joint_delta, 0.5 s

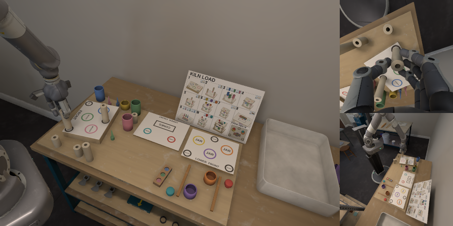R joints -63 37 -11 110 1 39 -56, 364 410 989, 0 0 -100, 0 100 0, 29, tips 0 -24 176, 30 16 177, 0 27 179, -30 17 177. Torso joints 899. Base. Camera 174 -448 1711, 54 50 -67, 73 -68 8

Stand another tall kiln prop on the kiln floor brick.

R520498516518521467490487t500500500i500500500m500499500r500501500
